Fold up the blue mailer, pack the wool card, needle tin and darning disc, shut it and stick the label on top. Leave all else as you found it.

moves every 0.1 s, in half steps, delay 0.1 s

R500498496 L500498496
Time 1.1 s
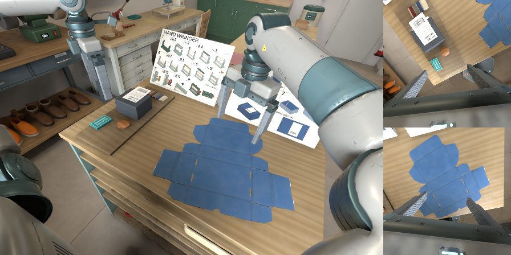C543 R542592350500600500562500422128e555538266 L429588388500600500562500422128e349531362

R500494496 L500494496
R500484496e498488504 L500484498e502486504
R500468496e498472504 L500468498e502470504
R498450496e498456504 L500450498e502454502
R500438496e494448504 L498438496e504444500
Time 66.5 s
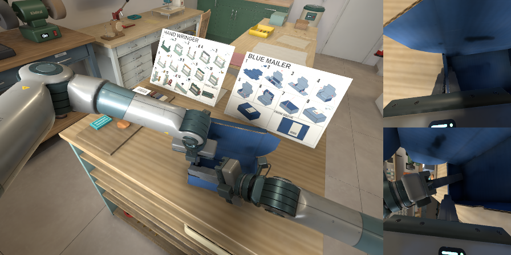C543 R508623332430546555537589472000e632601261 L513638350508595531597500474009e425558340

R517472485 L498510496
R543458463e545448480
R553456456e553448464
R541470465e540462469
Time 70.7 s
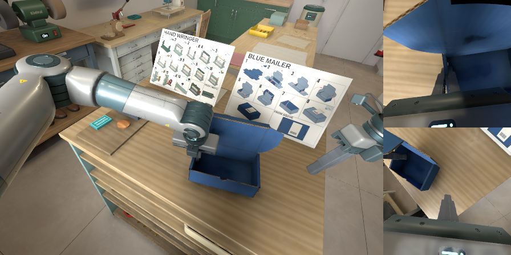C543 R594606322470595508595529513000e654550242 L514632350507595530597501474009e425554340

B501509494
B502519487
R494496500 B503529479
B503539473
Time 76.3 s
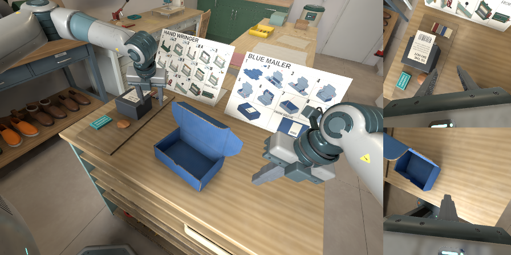C543 R551606313476595520591529470000e570550215 L469612407497595531600501506063e390543412

L505496622504422500500
L507496622504424500500
L507502618504424500500
L505512612504426500500
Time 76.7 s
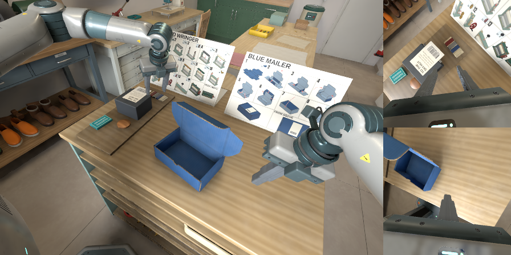C543 R551606313477595520591529470000e570550215 L470612427483595528587502549063e396543410

L502538602504438500500
L501562590504452500500
L500578574504466500500
L498578558504476500500
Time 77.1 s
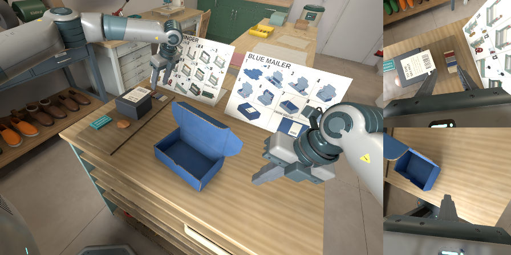C543 R551606313476595520591529470000e570550215 L471617445473594519562502578063e407547408

L497556536504486500500
L499530518
hold
hold
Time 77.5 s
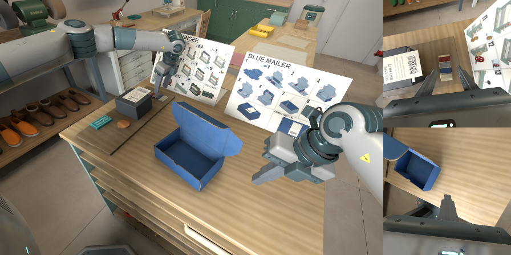C543 R551606313476595520591529470000e570550215 L471627453470594517553501585063e412554406

L498500498
hold
L496512494
L495532488
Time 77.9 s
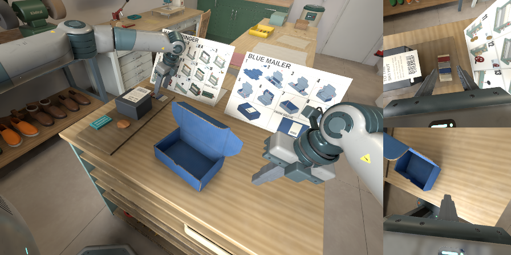C543 R551606313476595520591529470000e570550215 L471627453471594518553500585063e412554406

L493548485502500498500
L493550485
L493538488
hold
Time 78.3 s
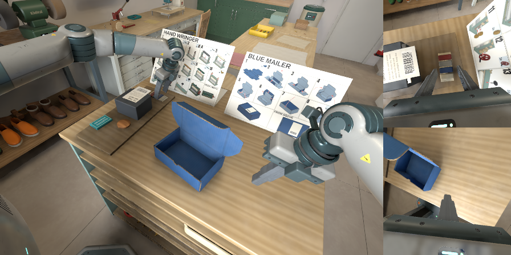C543 R551606313476595520591529470000e570550215 L470634451471594519553500585063e411557407

hold
hold
hold
hold
L498500498500500500495
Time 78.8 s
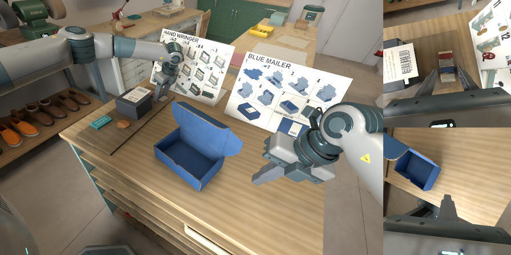C543 R551606313476595520591529470000e570550215 L470637450472594519553499585063e410559407

hold
L498500498500500500495
hold
L496500500500500500495
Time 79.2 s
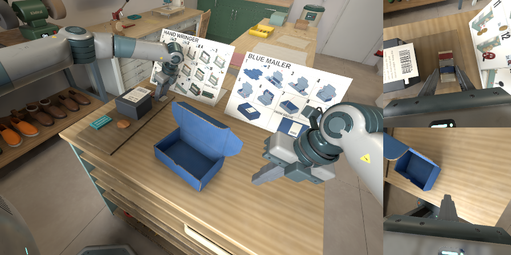C543 R551606313476595520591529470000e570550215 L470637450471594519553499585053e410559407

hold
L496498500500500500495
hold
L498494500
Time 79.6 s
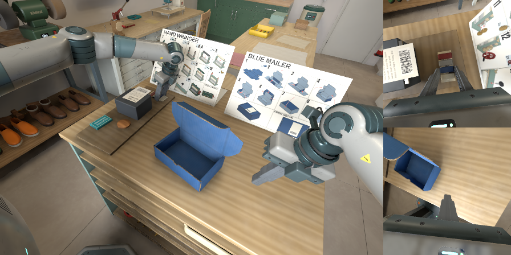C543 R551606313476595520591529470000e570550215 L470637450471594518553500585047e411559407

L500470504
L504440506500502500495
L506410494500508500500
L504396472500516500500
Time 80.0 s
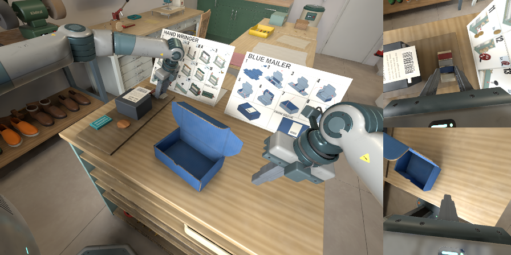C543 R551606313476595520591529470000e570550215 L471631451471594519554500584047e411557407

L500396446500526500500
L496408424500536500500
L493434406500552500500
L490462390500566500500
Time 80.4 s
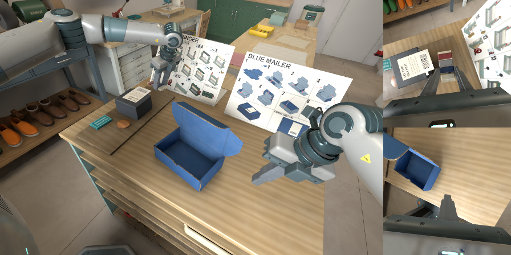C543 R551606313476595520591529470000e570550215 L471615442475594524567499575047e405547408

L487486381500576502500
L486496375500580502500
L488502371500580502500
L490502368500580500500
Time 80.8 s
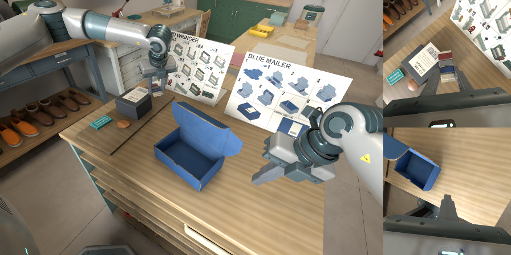C543 R551606313476595520591529470000e570550215 L470612423487593534592498540047e395543411

L490504366498582502500e474492504
L490504366498582502500
L490504366500582502500
L494504366500580500500
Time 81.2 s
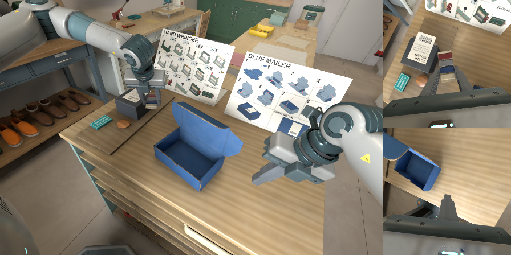C543 R551606313476595520591529470000e570550215 L469612401503593537600499494047e390541412

L506506369500578500500
L522508374498570500500
L547514382498554502500
L570516388500538502500e606502476
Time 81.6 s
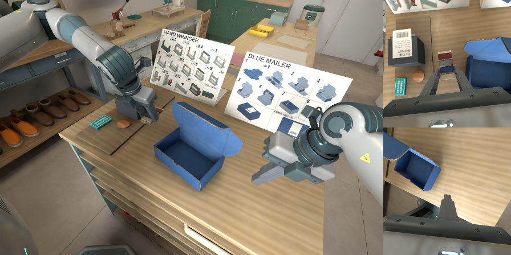C543 R551606313476595520591529470000e570550215 L470613380519593533588499453047e391541411

L588518395500526500500
L597518400500522500500
L593518411500518498500
L582516423500516498500
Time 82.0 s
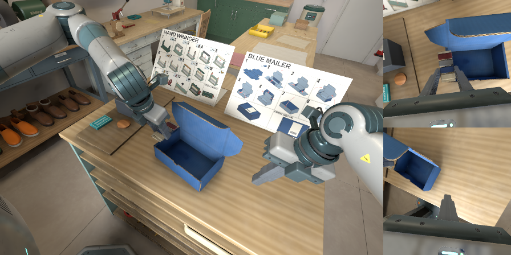C543 R551606313476595520591529470000e570550215 L485617363522593529579500439047e411542406

L554510450500512498500
L526504474
hold
hold
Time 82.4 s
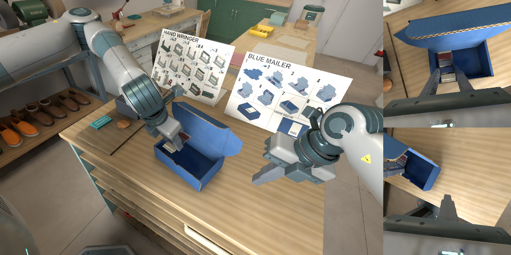C543 R551606313476595520591529470000e570550215 L495619355525593528575500434047e424544400

hold
hold
L503520508
L507544515500498500500
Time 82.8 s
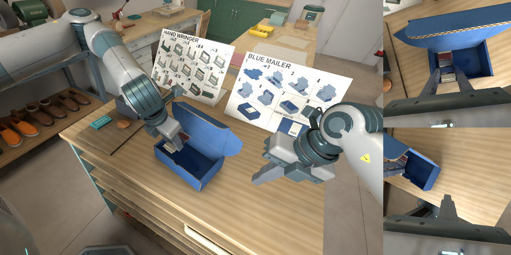C543 R551606313476595520591529470000e570550215 L495619355525593528575500434047e424544400

R496498500 L509566517
L507574513
L503570508
L500564504
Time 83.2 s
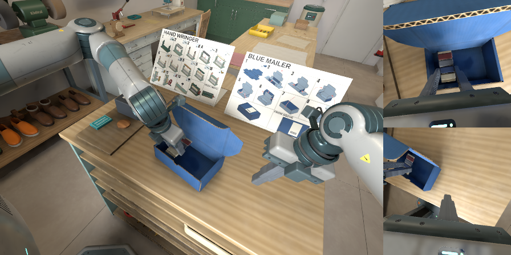C543 R551606313476595520591529470000e570550215 L496629357524593528576500435047e424551401

L498550500
L498538500
hold
hold
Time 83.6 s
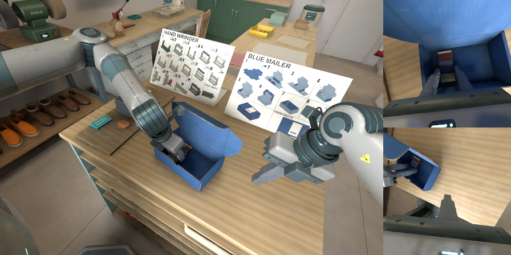C543 R551606313476595520591529470000e570550215 L497638357525593528576500435047e424557401

hold
L498500498
hold
hold
hold
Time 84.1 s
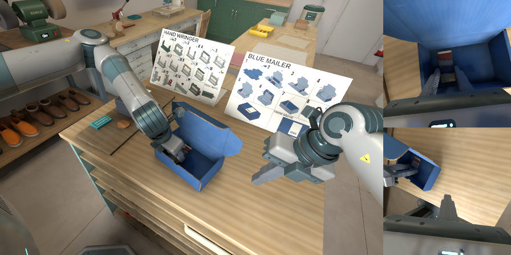C543 R551606313476595520591529470000e570550215 L497639357525593528576500435047e425558400

L498498500500500500512
hold
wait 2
L496492498
L494462496
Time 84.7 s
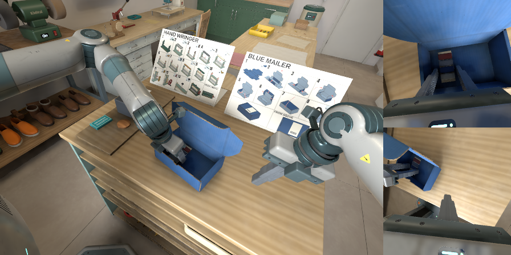C543 R551606313476595520591529470000e570550215 L497639357524593528576500435059e425558400

L489426493
L483396493
L474386498e479420508
L452406522e448432522
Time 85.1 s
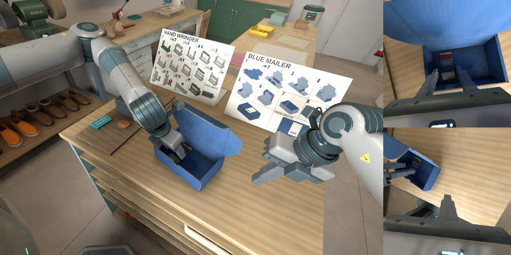C543 R551606313476595520591529470000e570550215 L496629357525593528576500435059e424552401

L428434550e414452535
L407460571498498500500
L396472582
L390480583498498502500
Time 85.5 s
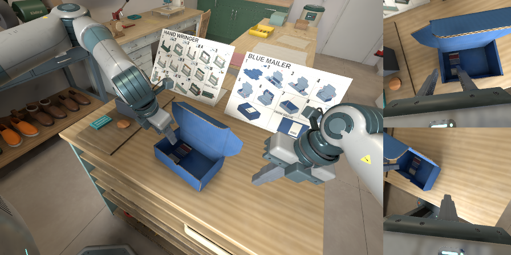C543 R551606313476595520591529470000e570550215 L486616363525593528576500435059e412542406

L386482581498498502500
L381484573496496504500
L377488566494494506500e345496516
L372492558493492509500e344498508
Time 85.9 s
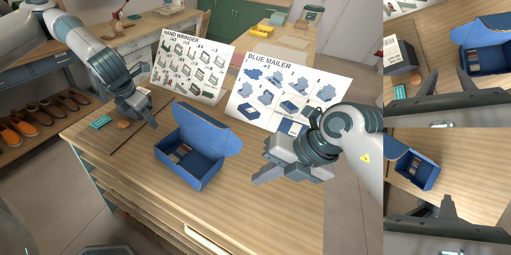C543 R551606313476595520591529470000e570550215 L467613376524593527576499436059e386542412

L368494552491492509500e345502496
L365494551491492509500e344508486
L365494549491490509500e344512478
L369502544491490509500e351520471
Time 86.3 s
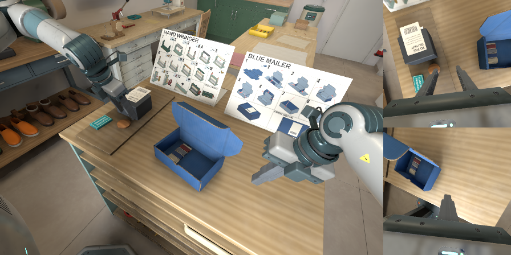C543 R551606313476595520591529470000e570550215 L446612386519595523579499439059e359542412

L375512542491490509500e361524465
L387538539492494507500e375536462
L400562534494496504500e395542460
L418576528496498504500e413538465
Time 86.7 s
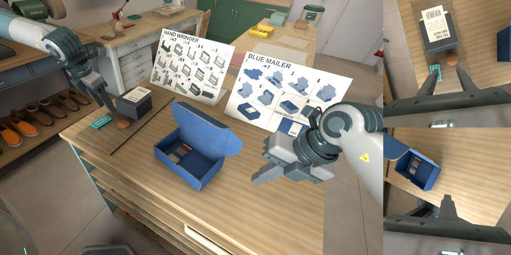C543 R551606313476595520591529470000e570550215 L425614393514597518582499443059e334546406

L434578523
L459554513500498502500
hold
hold
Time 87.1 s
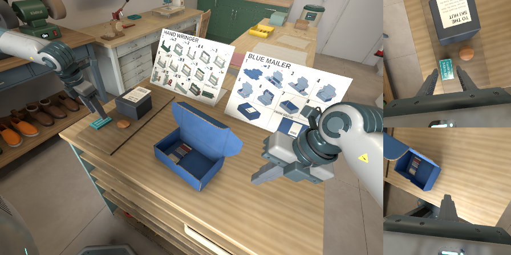C543 R551606314477595520591529470000e570551215 L413627398512598517583499444059e321552400

L498500498
hold
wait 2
L500498498
L502498498
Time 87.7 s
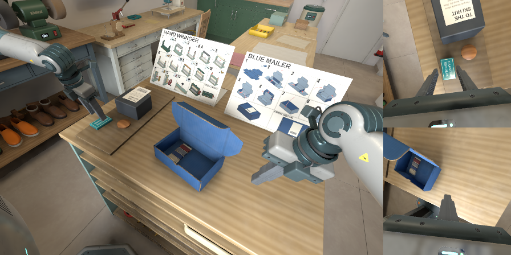C543 R551606314476595520591529470000e570551215 L412628398512598517583500444059e321552400

hold
hold
hold
L500520494500500500515
L499542492
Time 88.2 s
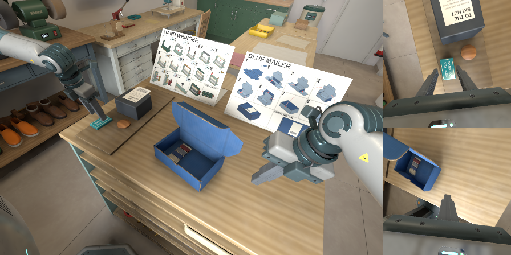C543 R551606313476595520591529470000e570551215 L413628398512598517583500444059e321552400

L499552492
L500546496
L500528498
hold
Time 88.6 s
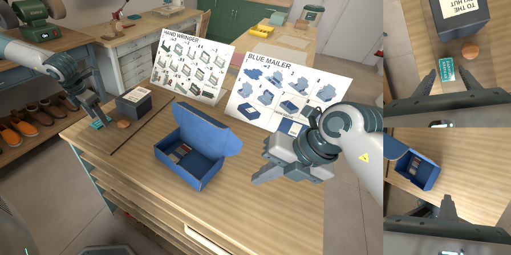C543 R551606314476595520591529470000e570551215 L413635397511598517583500444074e323555401

hold
hold
L498498498500500500472
hold
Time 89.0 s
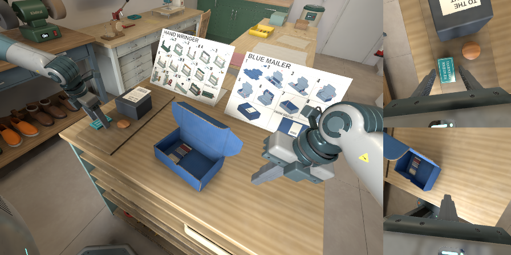C543 R551606313476595520591529470000e570551215 L413637397512598517583500444074e323556401

hold
hold
L500494498
L500468498
L504438498
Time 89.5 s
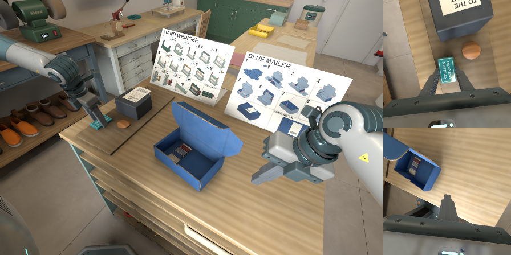C543 R551606313476595520591529470000e570551215 L413637397511598517583500444049e323556401

L519412492
L539400485502502500500
L562400475e573448532
L580410468502504500500
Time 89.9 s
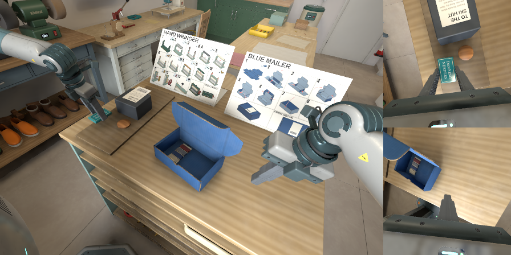C543 R551606313477595520591529470000e570551215 L415625396512598517583500444049e325552402

L597434462502504498500
L611460457502506498500
L623482454502508498500
L629496452502510498500
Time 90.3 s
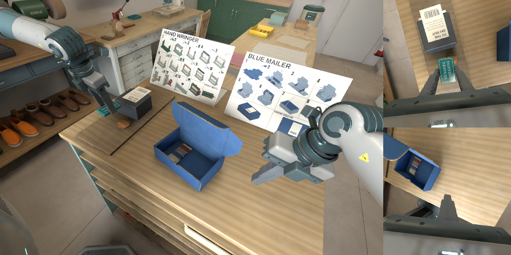C543 R551606313476595520591529470000e570551215 L431613391512598518582500442049e343543409

L633502450502510496500e662486518
L632504448504510496500e657490510
L628504442504508496500e654490500
L623506436504508496500e654496490
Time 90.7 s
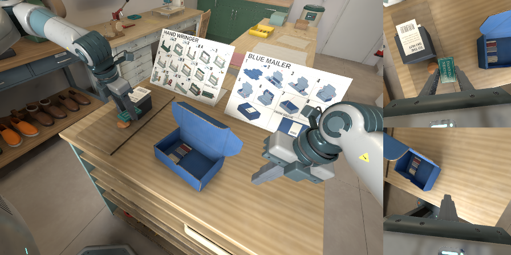C543 R551606314476595520591529470000e570550215 L453612383514597519578500438049e369541413

L619506427e653496480
L612508419
L608508413
L605510410
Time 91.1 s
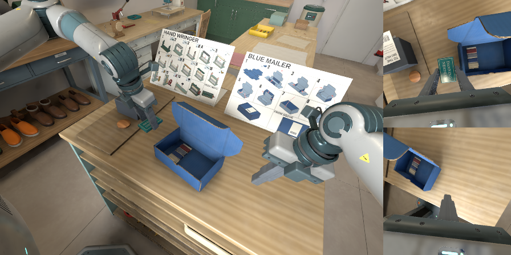C543 R551606313476595520591529470000e570550215 L473614372516597520576501435049e396539410

L603510408
L603512406500502498500
L603510406
L601510406e619508431
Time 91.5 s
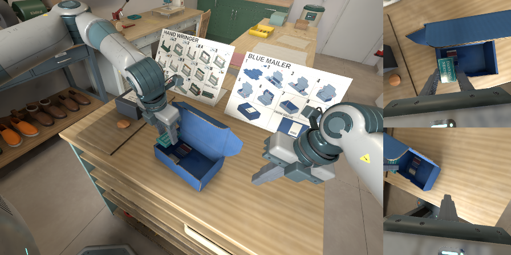C543 R551606313476595520591529470000e570550215 L491616357516597520576501435049e420541402

L592510415e607510430
L578508426e587510437
L550506452e555506458
Le526502478
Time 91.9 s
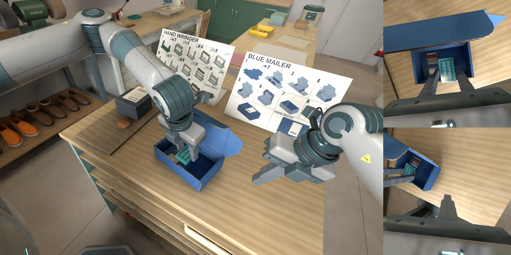C543 R551606313476595520591529470000e570550215 L508618342516597520576501435049e439542390

L506498494
hold
hold
hold
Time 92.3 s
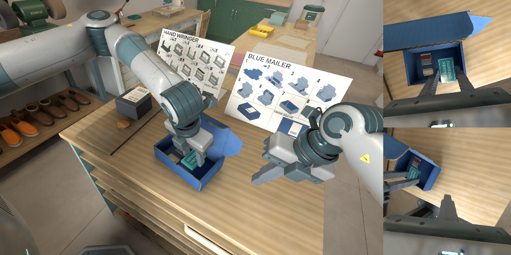C543 R551606313476595520591529470000e570550215 L511618340517597520576500435049e442542388

L502522506
L507546513
L507566517500502498500
L505572516
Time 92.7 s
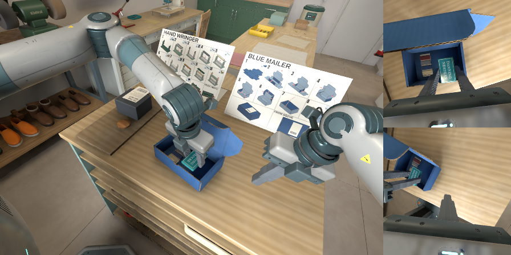C543 R551606313476595520591529470000e570550215 L512621340517597519576500435049e442544388

L501572508
L500566504
L498552500
L498538500
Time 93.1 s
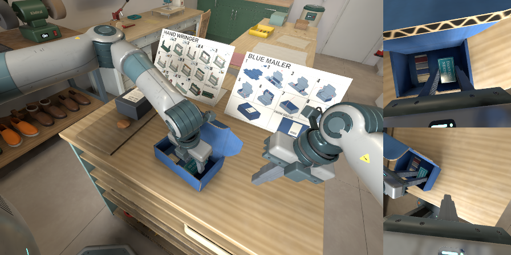C543 R551606313476595520591529470000e570550215 L513634342517597519575500434049e442552388

hold
hold
hold
L496502500500500500513
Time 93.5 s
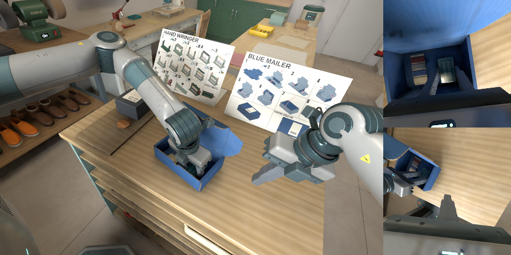C543 R551606313476595520591529470000e570550215 L513639342517597519575500434049e443555388

hold
L498500500
hold
L498490498
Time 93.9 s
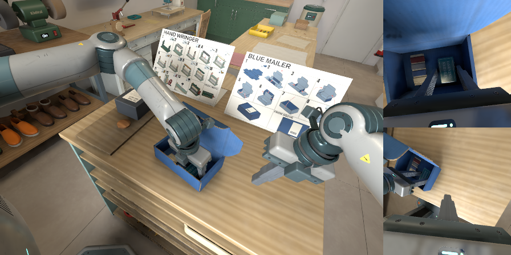C543 R551606313476595520591529470000e570550215 L513639342517597519575500434062e443556388

L494460494
L489424493
L483394493
L474386498
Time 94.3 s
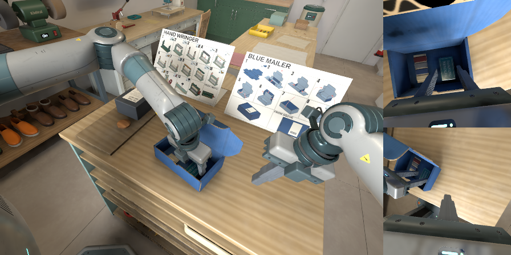C543 R551606313476595520591529470000e570550215 L513632342518597519575500434062e442552388

L452408522
L428438550
L408466575
L396480586
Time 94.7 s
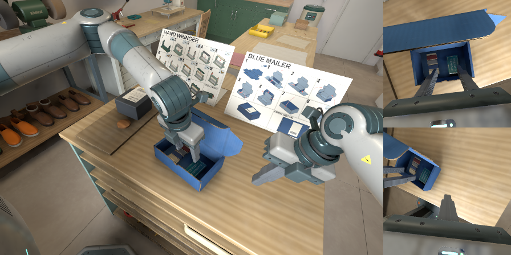C543 R551606313476595520591529470000e570550215 L504618346518596520575500434062e436542392

L393486591
L391486591500502500500
L391486591
L391486591e357492547
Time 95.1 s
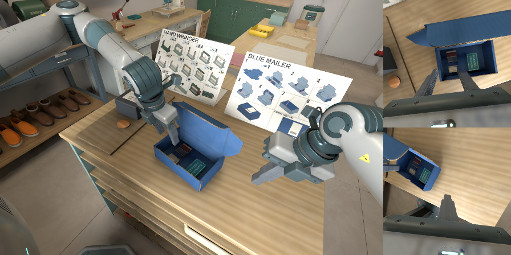C543 R551606313476595520591529470000e570550215 L487615361518596519575499433062e415541404

L391486589
L388488587502502502500
L386490583502508502500
L384490579502516500500
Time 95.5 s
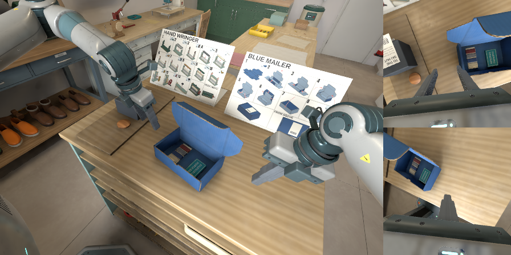C543 R551606313476595520591529470000e570550215 L469613376519596519574499433062e390540411

L385496573502520500500
L387508567502522500500
L396534560502518500500e355534487
L408560553e380540481
